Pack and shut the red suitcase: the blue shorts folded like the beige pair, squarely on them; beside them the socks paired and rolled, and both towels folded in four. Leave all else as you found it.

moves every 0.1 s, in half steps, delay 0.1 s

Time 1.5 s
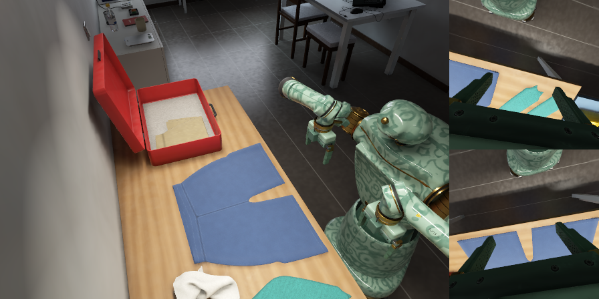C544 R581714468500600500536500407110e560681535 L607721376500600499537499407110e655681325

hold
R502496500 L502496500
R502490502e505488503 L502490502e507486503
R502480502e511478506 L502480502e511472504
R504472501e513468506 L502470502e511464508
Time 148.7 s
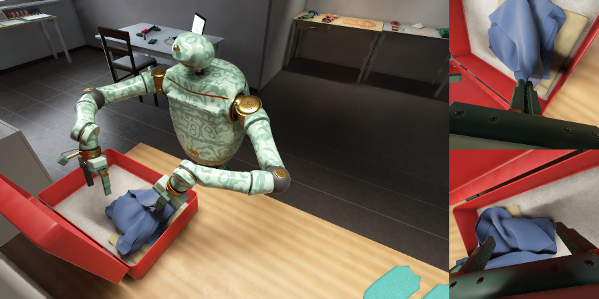C540 R390671398506594466419524553110e364627486 L447678383446584504573550454003e548643387

R502498501
hold
R502502501500502500493
R503514502503512502500
R507528504506524502494
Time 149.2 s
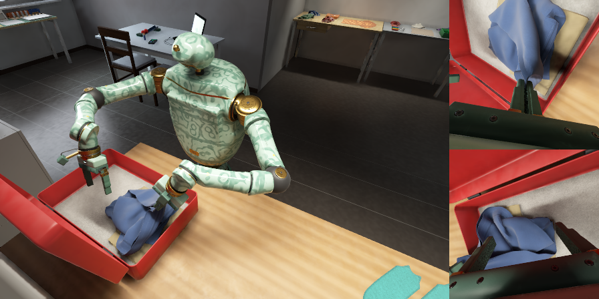C540 R390671398506594466418524553103e364626486 L447678383446584504573550454003e548643387

R508534505509528501500
R508534505509530501493
R507532504508530503500
R508534505508530503493
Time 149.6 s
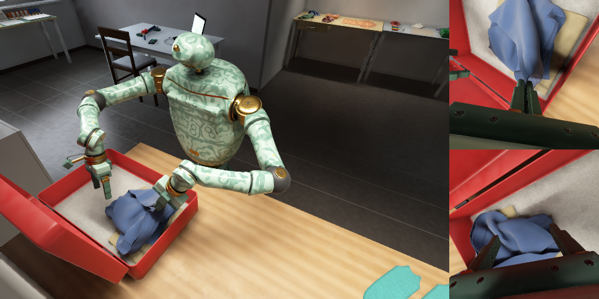C540 R391677399499596471430520569090e366628483 L447678383446584504573550454003e548643387

R508532505508528503500
R508534505511528502493
R508534505511530502500
R510532506508530503493
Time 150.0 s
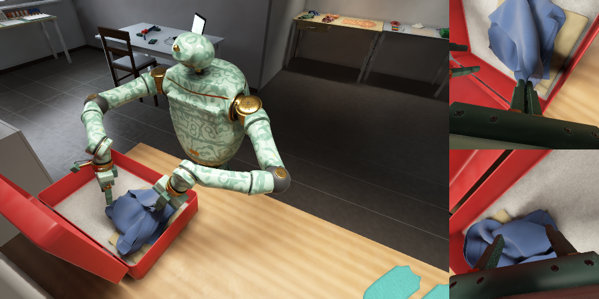C540 R393685400491597478447514583076e370631479 L447678383446584504573550454003e548643387

R510532506508530503500
R510532506509530501493
R508534505509528501500
R508534505508528503493
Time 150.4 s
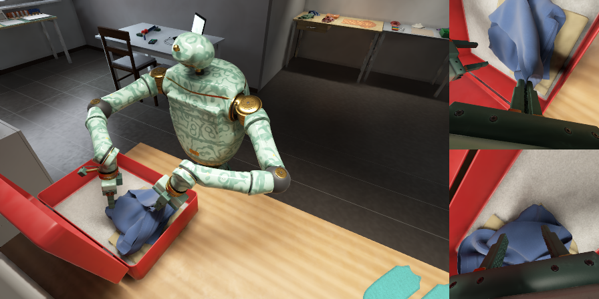C540 R395692401486598488467507594062e374634474 L447678383446584504573550454003e548643387

R508532505508530503500
R511530505508528503500
R508526503506516502500
R503522502
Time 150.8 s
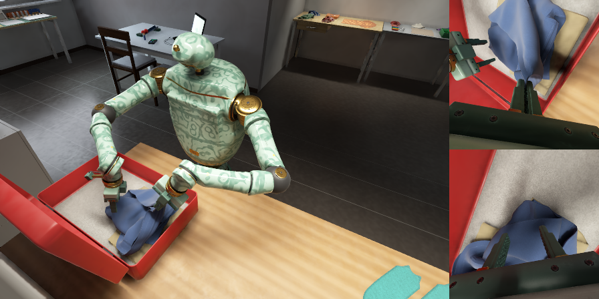C540 R397700402483599497488501599055e379637470 L447678383446584504573550454003e548643387

R499520502
R499520502
R502518501
R502518501
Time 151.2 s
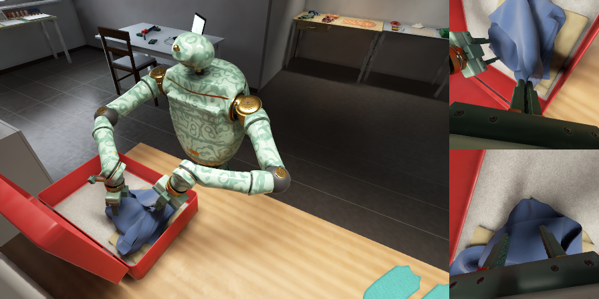C540 R397705402483599499490499599055e381640470 L447678383446584504573550454003e548643387

R500518500
R499520502
R502518501
R502518501
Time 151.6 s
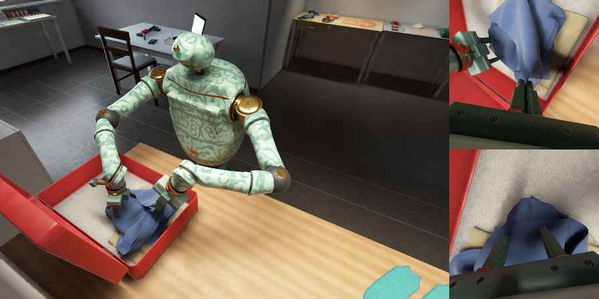C540 R397709402483598499490499599055e381642470 L447678383446584504573550454003e548643387

R502512501
hold
hold
hold
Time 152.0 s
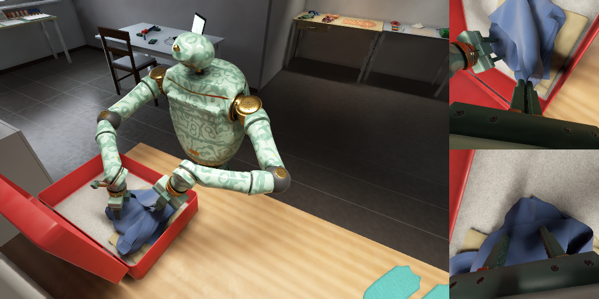C540 R397711402483598498490500599055e382644470 L447678383446584504573550454003e548643387

hold
R499500502500500500495
hold
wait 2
R502502501500500500494
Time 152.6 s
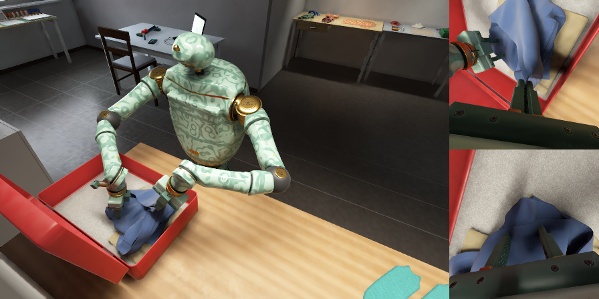C540 R397711402483598498490500599050e382644470 L447678383446584504573550454003e548643387

hold
hold
R499500502
R499500502500500500495
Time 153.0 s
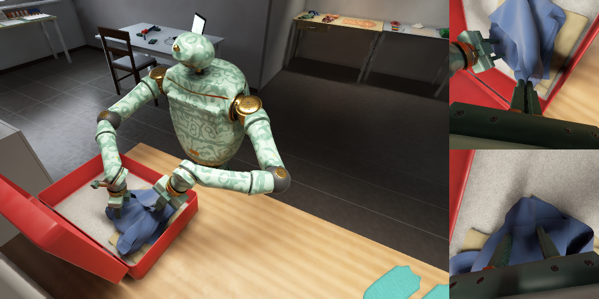C540 R397711402483598498490500599044e382644470 L447678383446584504573550454003e548643387

hold
R501500503502500501497
hold
R499502502500500500496
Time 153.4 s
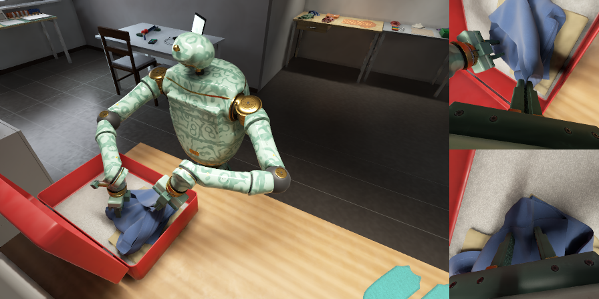C540 R397711402483598498490500599037e382644470 L447678383446584504573550454003e548643387

hold
hold
hold
R499500502502500501494
hold
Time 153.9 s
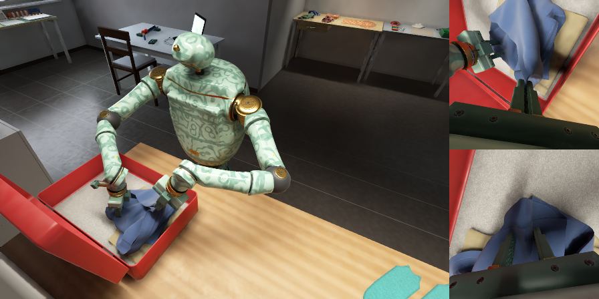C540 R397711402483598498490501600033e382644470 L447678383446584504573550454003e548643387

hold
hold
R499502502500500500494
hold
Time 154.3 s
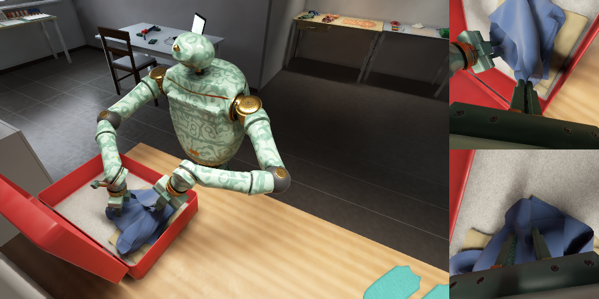C540 R397711402483598498490500600023e382644470 L447678383446584504573550454003e548643387

hold
hold
R499502502500500500494
hold
R501502503
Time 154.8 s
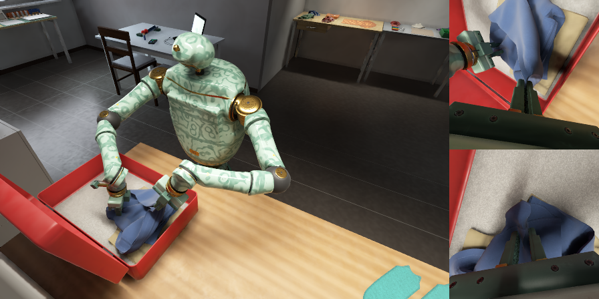C540 R397711402483598498490501600018e382644470 L447678383446584504573550454003e548643387

hold
R499502502502500501493
hold
hold
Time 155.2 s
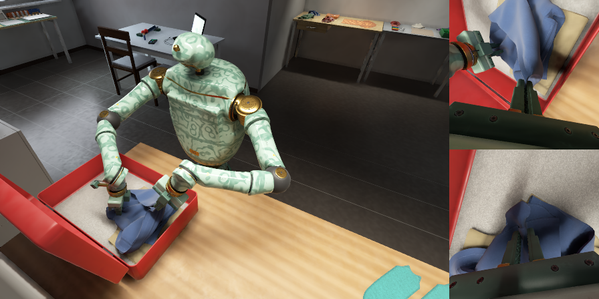C540 R397711402483598498490500600014e382644470 L447678383446584504573550454003e548643387

hold
R499504502500500500494
hold
hold
hold
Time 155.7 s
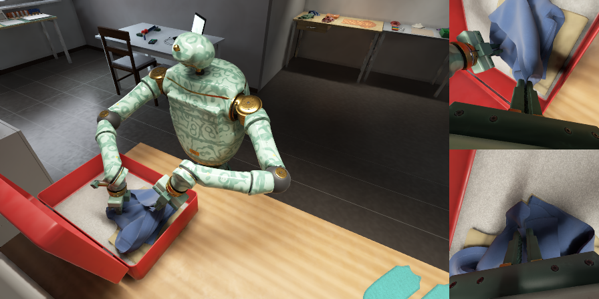C540 R397711402483598498491501600010e382644470 L447678383446584504573550454003e548643387

R499504502502500501495
hold
hold
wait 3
R500502504
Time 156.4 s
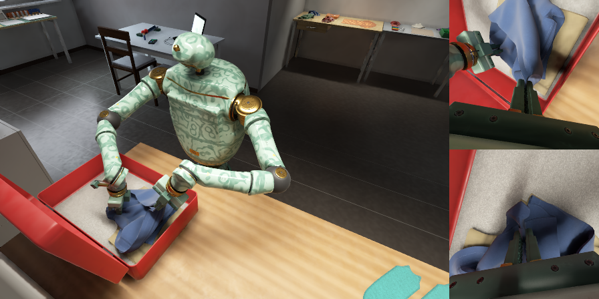C540 R397711402482598498491500600008e382644470 L447678383446584504573550454003e548643387

R500494504
R498488506
R500484507
R501484506
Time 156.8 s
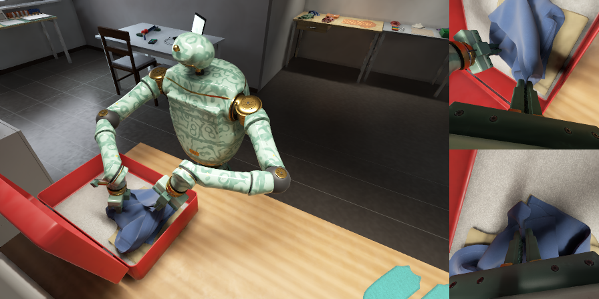C540 R397709403482598498491500600008e381643470 L447678383446584504573550454003e548643387

R501482506
R501482506
R501482506
R502486504
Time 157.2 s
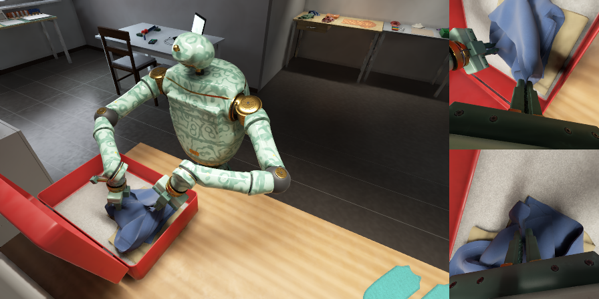C540 R397706404482598498491500600008e380641471 L447678383446584504573550454003e548643387

R501492503
hold
R500498500
hold
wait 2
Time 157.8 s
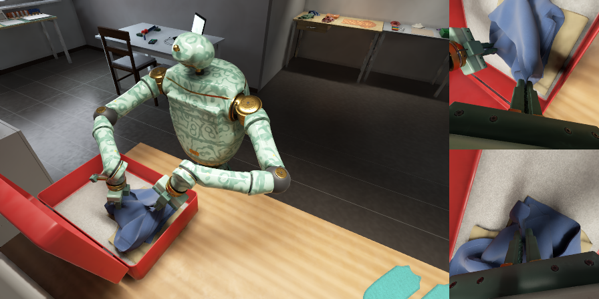C540 R398704404482598498491500600008e379640471 L447678383446584504573550454003e548643387

R504496512498506499500 L499494509
R508494522498512496500 L496492517
R508492524496514495500 L494490520
R508492524495514497500 L494490520
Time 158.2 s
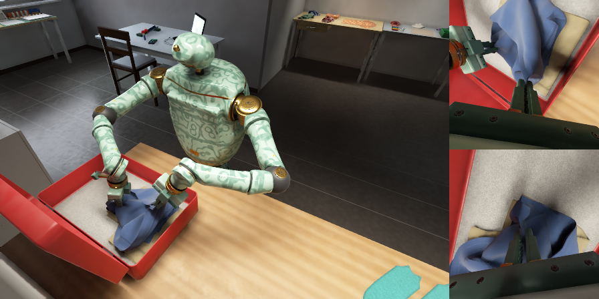C540 R399704406484599498496502600008e378640472 L446677385446584504573550454003e547642387

R508494524497514498500 L495490518
R509494523498514496500 L495490518
R509494523498514496500 L494490520
R509494523497514498500 L495490518
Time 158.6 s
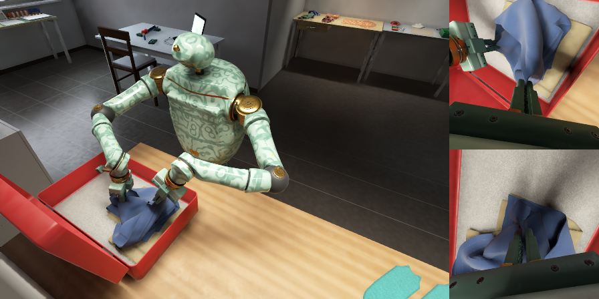C540 R400702411486599496507505600008e374641476 L445675389446584504573550454003e546642387

R505494515497510498500 L497492512
hold
hold
hold
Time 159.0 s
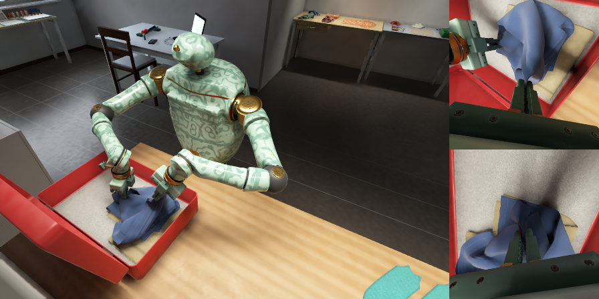C540 R401702413487599495513506599008e372641479 L444674391446584504573550454003e545641386

hold
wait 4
R502500501500500500505
R502502501
R500502500500500500506
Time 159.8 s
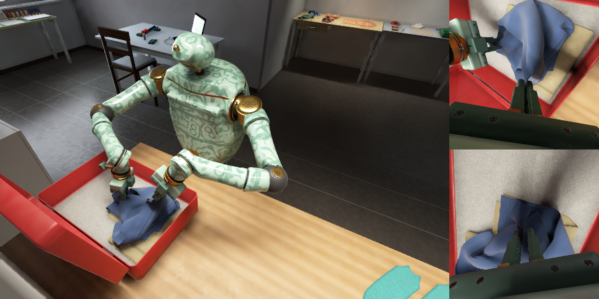C540 R401702413487599496513506599013e372641478 L444674391446584504573550454003e545641386

R500502500
R501504503500500500510
R501504503
R500504500500500500510
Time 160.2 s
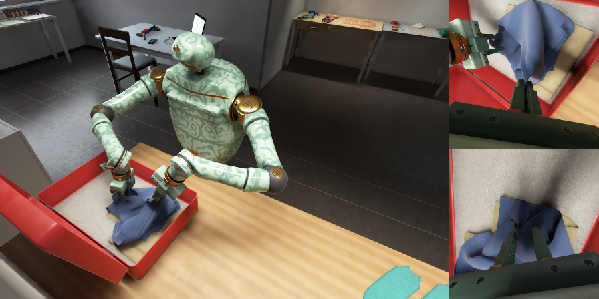C540 R401703413487599496513506599029e372642478 L444674391446584504573550454003e545641386

hold
hold
R499488494
R496474488
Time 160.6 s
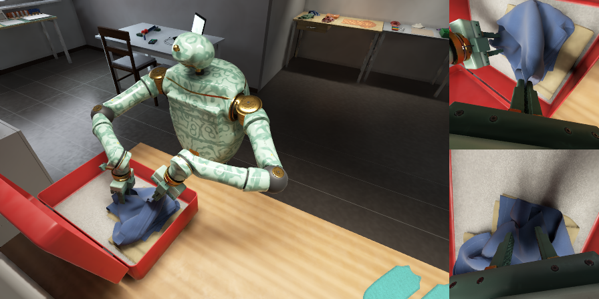C540 R401703413487599496513506599039e372642478 L444674391446584504573550454003e545641386

R495466485
R497466486
R494466487
R493468486500498500505
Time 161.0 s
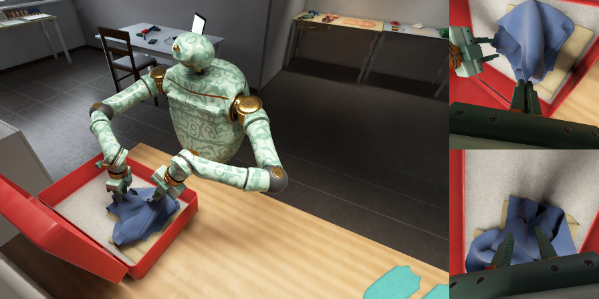C540 R400696410487599496512506599039e373638476 L444674391446584504573550454003e545641386

R495476482497488501500
R498482477494476501505
R499486476492472502500
R499486476492470502506
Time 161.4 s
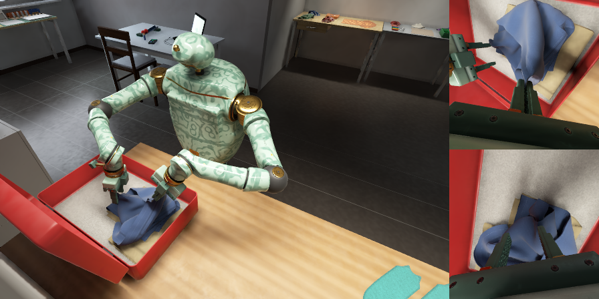C540 R399692406487599492501508600049e374635475 L444674391446584504573550454003e545641386

R498486477492470502500
R498486477493470500505
R498486477494472501500
R499484476493472503506
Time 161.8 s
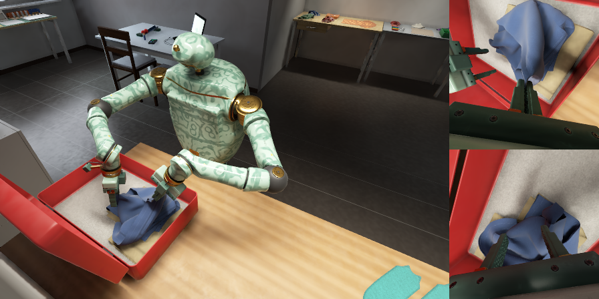C540 R399689400489598484479513597060e373634475 L444674391446584504573550454003e545641386

R501484477492470502500
R501486477493470500505
R498486477493472500500
R499486476493472500506
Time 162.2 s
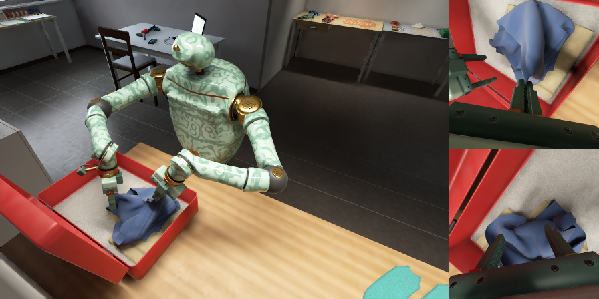C540 R398686395493597477458518589071e374632474 L444674391446584504573550454003e545641386

R498486477492472502500
R500486478492472502500
R499490487
R500496496498494499500
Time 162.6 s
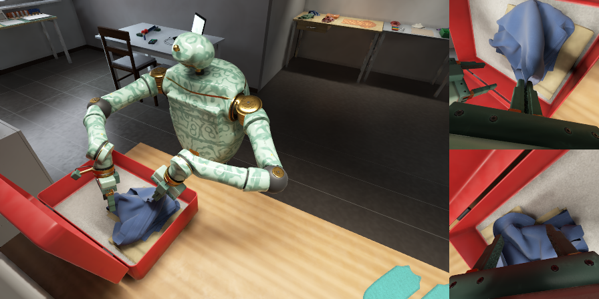C540 R398683390497596471441522578077e374632474 L444674391446584504573550454003e545641386

hold
hold
hold
R503518495505510503495
R504538486511518505490
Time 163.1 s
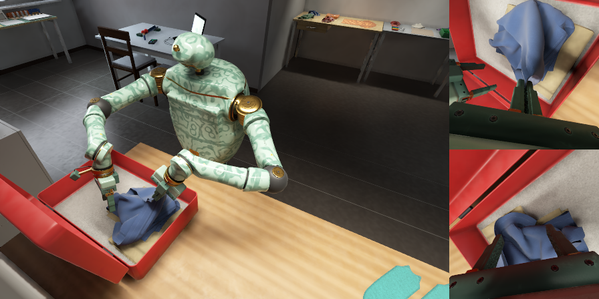C540 R398683390498596471440522577077e374632474 L444674391446584504573550454003e545641386

R507546481513522506500
R507544481513522506495
R506544483513522506500
R506544483513522506495
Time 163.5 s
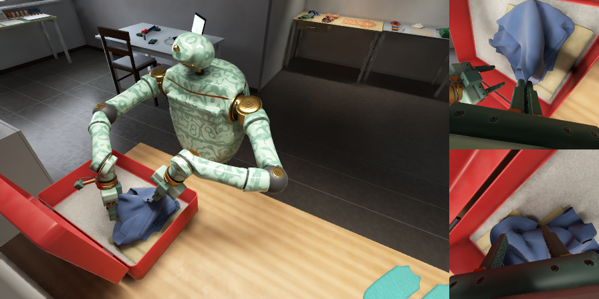C540 R399692386491598481452513587062e383634466 L444674391446584504573550454003e545641386

R507544481513522506500
R508542484510520506500
R506532490505512503500
R502524497501504503500
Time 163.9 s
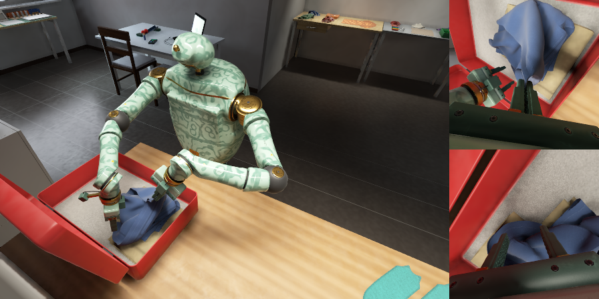C540 R401702382485599492466502594057e399637458 L444674391446584504573550454003e545641386

R500522500
R500520500
R500520500500500500500
R502522501
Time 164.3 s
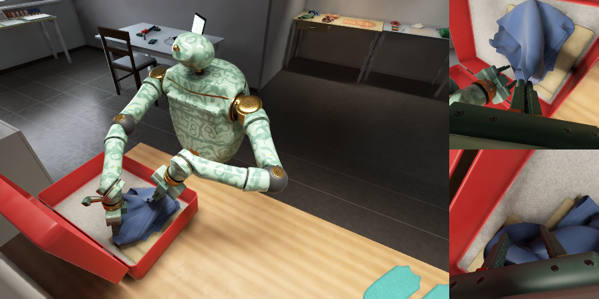C540 R401707382484598493468501595057e403640457 L444674391446584504573550454003e545641386

R502522501
R499518502
R500510500
hold
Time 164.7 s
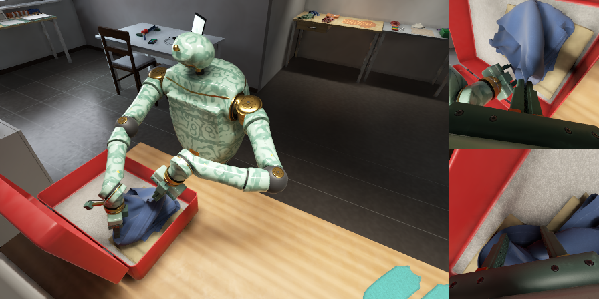C540 R401712382484598494468501595057e405643456 L444674391446584504573550454003e545641386

R502500501
hold
R499500502
R499502502
R500506500
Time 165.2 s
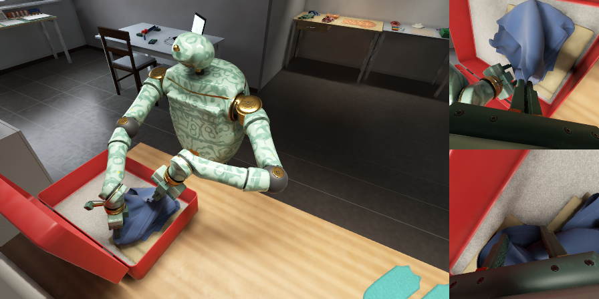C540 R401713382484598493468501595057e406643456 L444674391446584504573550454003e545641386

hold
hold
hold
hold
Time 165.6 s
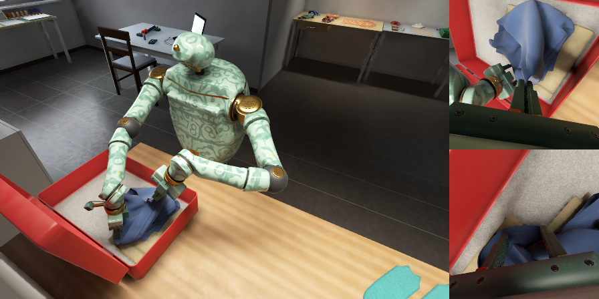C540 R401713382484598494468501595057e407643456 L444674391446584504573550454003e545641386

R499504502500500500495
hold
hold
R500502500498500499497
hold
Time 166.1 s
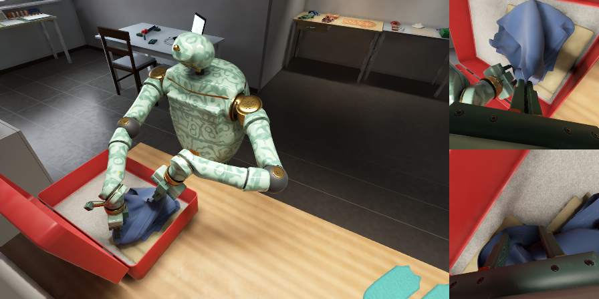C540 R401713382484598494468501595053e407643456 L444674391446584504573550454003e545641386

hold
hold
R500504500500500500496
hold
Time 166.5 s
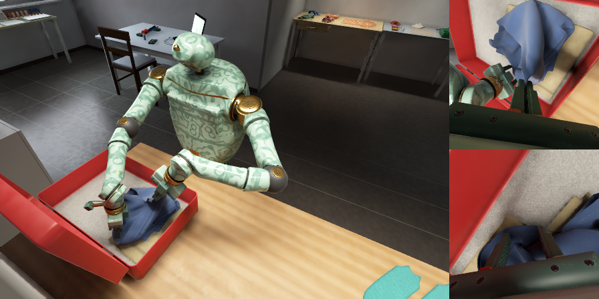C540 R401713382484599493468501595050e406643456 L444674391446584504573550454003e545641386

hold
hold
R500502500500502500494
hold
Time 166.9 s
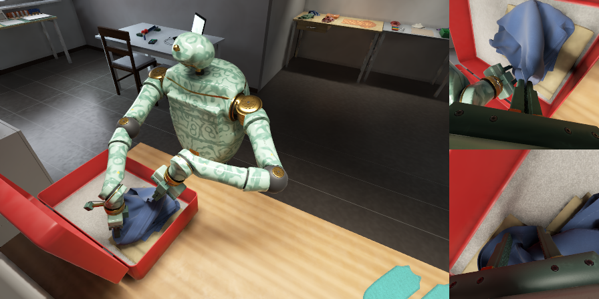C540 R401713382484599494468501595040e406643456 L444674391446584504573550454003e545641386

hold
hold
R499504502499500502494
hold
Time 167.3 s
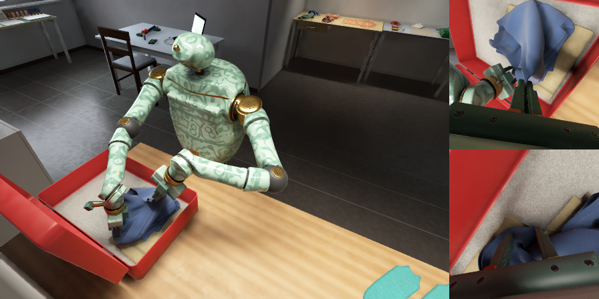C540 R401713382484599494468501595035e407643456 L444674391446584504573550454003e545641386

hold
hold
R500504500500500500494
hold
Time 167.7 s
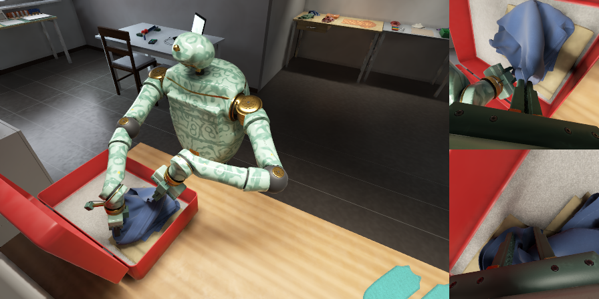C540 R401713382483598494468501595029e406643456 L444674391446584504573550454003e545641386

hold
hold
R502504501498500499494
hold
hold
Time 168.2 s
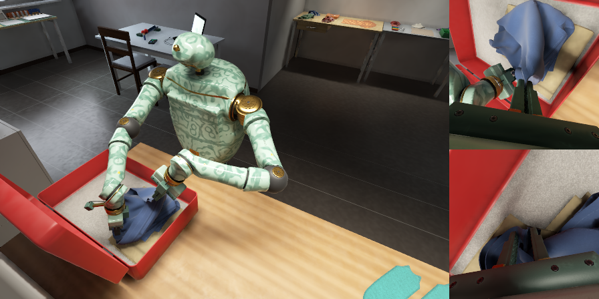C540 R401713382483598493468501595024e406643456 L444674391446584504573550454003e545641386

hold
R499504502500500500494
hold
R500504500501500498497
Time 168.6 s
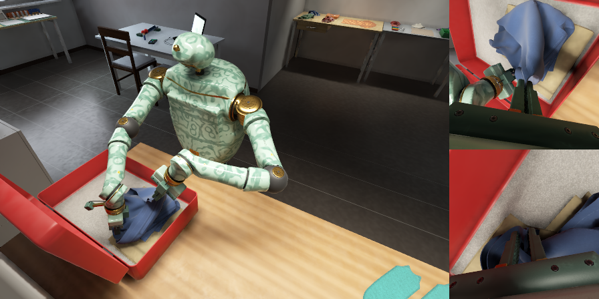C540 R401713382484598493468501595018e406643456 L444674391446584504573550454003e545641386

hold
R500504500500500500496
hold
hold
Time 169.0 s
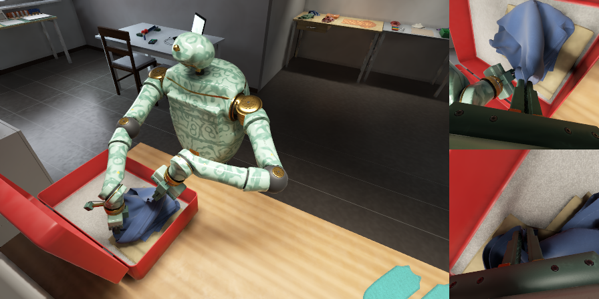C540 R401713382484599493468501595012e406643456 L444674391446584504573550454003e545641386

hold
R499504502500500500496
hold
hold
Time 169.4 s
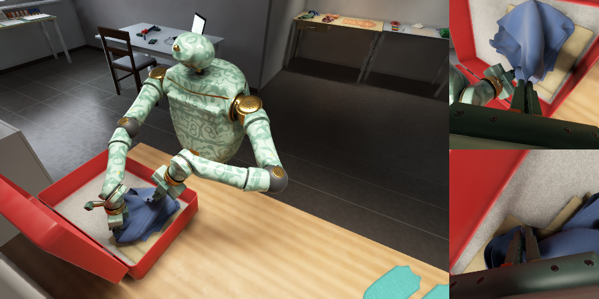C540 R401713382484599493468501595008e406643456 L444674391446584504573550454003e545641386

hold
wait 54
R498498503
R497488508
R495480511500500500495
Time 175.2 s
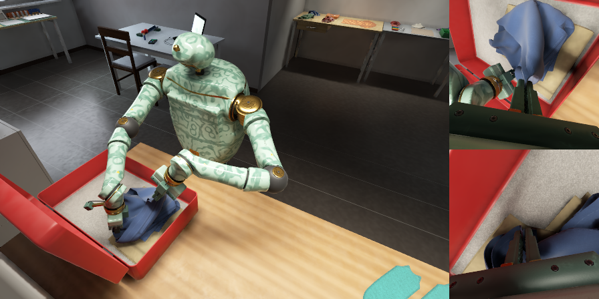C540 R401713382484599493468501595007e405643456 L444674391446584504573550454003e545641386

R492476512
R494474513
R495474511
R494474510
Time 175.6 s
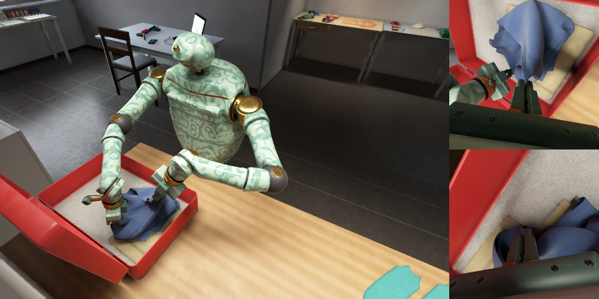C540 R400708384484598493468502595004e398641459 L444674391445584504573550454003e545641386

R494474513
R494474513
R494476513
R497482508
